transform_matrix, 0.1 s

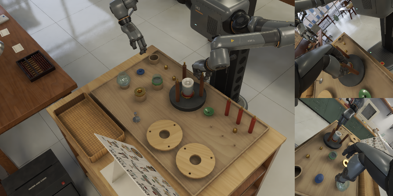R 520 -83 229, 0 -1 -100, -1 100 -1, 71, tips 16 3 123, 28 90 125, 6 90 124, -13 40 67. L 384 255 177, 0 0 -100, 0 100 0, 11, tips 16 -32 123, 25 -58 125, 6 -59 124, -14 -42 56. Base. Camera 1092 943 1173, -33 -57 -75, -81 58 -9
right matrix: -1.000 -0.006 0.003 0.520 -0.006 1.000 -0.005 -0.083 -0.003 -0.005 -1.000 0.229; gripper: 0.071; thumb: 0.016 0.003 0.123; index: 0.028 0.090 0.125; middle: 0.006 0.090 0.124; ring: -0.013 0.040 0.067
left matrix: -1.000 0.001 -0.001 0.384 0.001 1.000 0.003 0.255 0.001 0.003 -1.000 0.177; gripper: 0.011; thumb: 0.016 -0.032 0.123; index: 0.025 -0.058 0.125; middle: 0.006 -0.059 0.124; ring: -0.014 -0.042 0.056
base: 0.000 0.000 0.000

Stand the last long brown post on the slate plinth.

right matrix: -1.000 -0.006 0.003 0.520 -0.006 1.000 -0.005 -0.083 -0.002 -0.005 -1.000 0.229; ring: -0.013 0.041 0.066
left matrix: -1.000 0.002 -0.001 0.384 0.002 1.000 0.003 0.255 0.001 0.003 -1.000 0.170; gripper: 0.000; thumb: 0.019 -0.056 0.114; index: 0.024 -0.045 0.119; middle: 0.006 -0.047 0.118; ring: -0.013 -0.042 0.056
